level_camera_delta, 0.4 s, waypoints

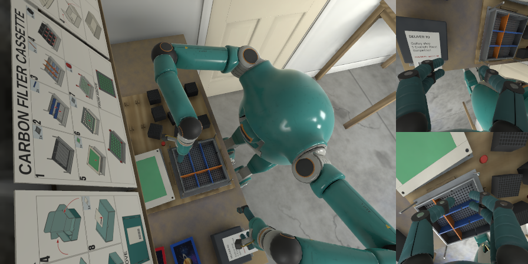R 31 898 312, -9 100 1, 10 0 99, 26, tips 0 -22 146, 12 21 146, -12 21 147. L 245 818 44, -13 94 30, -28 -33 90, 67, tips 0 43 145, 12 -42 147, -12 -42 147. Base. Camera 1004, 10 91 41, 99 -11 0

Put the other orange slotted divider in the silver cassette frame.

R398507567485549506501t500500500i500500500m500501500 L500500500500500500499t500500500i500500500m500500500 B500500500
